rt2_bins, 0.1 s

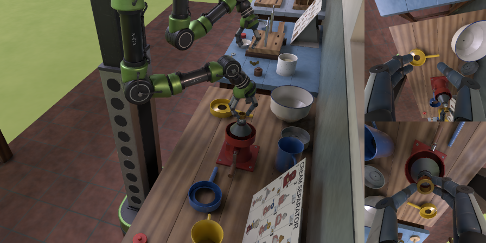R 391 5 244, 0 0 -100, -88 -47 0, 27, tips 0 -24 145, 12 20 146, -12 21 147. L 322 430 351, 0 0 -100, 97 -26 -1, 48, tips 0 33 145, 12 -32 147, -12 -32 147. Base. Camera 540 -1064 1041, -29 73 -62, 94 34 -3

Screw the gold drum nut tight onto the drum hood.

0 128 128 126 128 128 128 230 128 128 128 128 128 128 128 128 128 128 128 128 128 128 128 158 128 128 128 128 128 128 128 128 128 128 128 128
